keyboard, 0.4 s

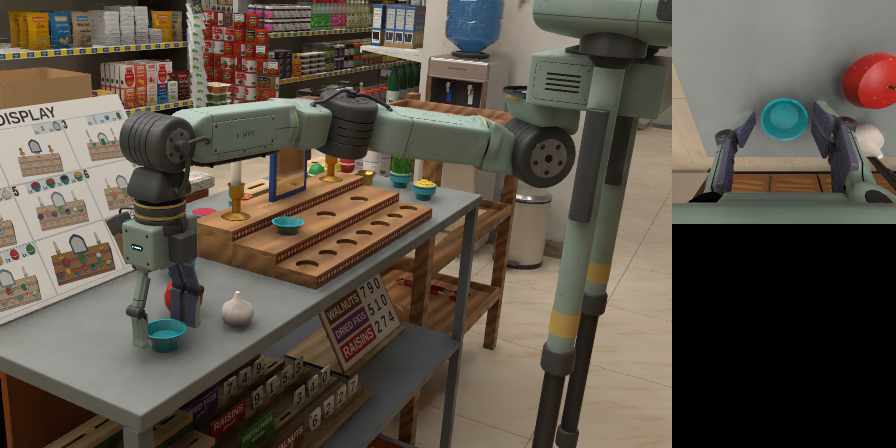R -205 441 880, 1 100 0, 50 0 86, 72. Base. Camera 475, 2 31 95, 100 -5 0

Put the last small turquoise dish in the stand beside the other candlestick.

> f2
